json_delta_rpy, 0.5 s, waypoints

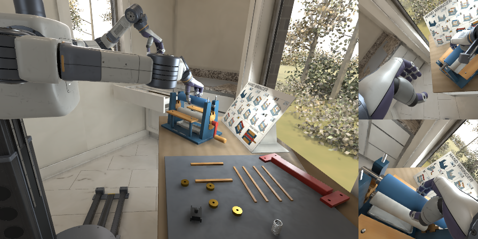R 650 194 1008, 11 6 -99, 89 44 12, 34, tips 15 21 124, 24 71 125, 6 71 125, -10 42 56, -22 41 51. L 473 350 1219, 0 0 -100, -98 -20 0, 42, tips 15 -18 125, 21 -75 125, 4 -76 125, -12 -76 122, -27 -78 109. Base. Camera 292 -714 1258, 28 89 -35, 96 -28 4

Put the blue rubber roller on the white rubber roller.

{"right": {"position": {"x": -1.5, "y": 0.2, "z": -4.3}, "rotation": {"roll": 0.2, "pitch": 0.1, "yaw": -0.1}, "grip": 0.21, "thumb": {"thumb_x": 3.3, "thumb_y": 34.5, "thumb_z": -12.1}, "index": {"index_x": -2.0, "index_y": -18.4, "index_z": -5.1}, "middle": {"middle_x": -0.5, "middle_y": -16.4, "middle_z": -6.0}, "ring": {"ring_x": -0.2, "ring_y": 0.2, "ring_z": -0.2}, "little": {"little_x": 0.4, "little_y": 0.0, "little_z": -0.1}}, "left": {"position": {"x": -1.5, "y": -0.2, "z": 0.4}, "rotation": {"roll": -0.3, "pitch": 0.1, "yaw": -0.5}, "grip": 0.45, "thumb": {"thumb_x": 1.3, "thumb_y": 1.2, "thumb_z": 0.0}, "index": {"index_x": -0.3, "index_y": 0.6, "index_z": 0.6}, "ring": {"ring_x": 0.0, "ring_y": -0.4, "ring_z": -0.1}}, "base": {"forward": 0.1, "left": 0.6, "turn_left": 0.0}}
